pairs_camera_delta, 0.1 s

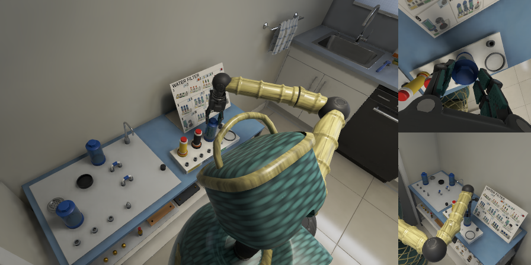R 75 -70 1169, -12 67 73, 99 8 8, 52. Camera 986, 11 -67 -73

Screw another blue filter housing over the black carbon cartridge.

position x=+0 y=-9 z=-12
